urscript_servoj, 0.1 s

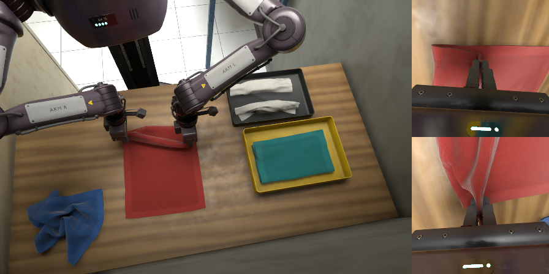R joints 84 23 -129 122 -60 -38 105, 302 -110 35, 21 -4 -98, 96 -17 22, 7. L joints 88 31 -126 115 -51 -32 -112, 394 107 51, 27 -4 -96, 95 -16 27, 4. Torso joints 803. Base. Camera 701 29 1012, -30 14 -94, 32 95 3
servoj([1.4593, 0.4040, -2.2510, 2.1260, -1.0395, -0.6656, 1.8274]) # right
rq_move(239) # right
servoj([1.5300, 0.5359, -2.1913, 2.0039, -0.8893, -0.5510, -1.9543]) # left
rq_move(246) # left
set_torso([0.803])
set_base([0.000, 0.000, 0.0000])

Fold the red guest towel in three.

servoj([1.4624, 0.4170, -2.2530, 2.1317, -1.0298, -0.6641, 1.8137]) # right
rq_move(254) # right
servoj([1.5318, 0.5382, -2.1908, 2.0000, -0.8887, -0.5462, -1.9590]) # left
rq_move(255) # left
set_base([0.000, 0.000, -0.0003])
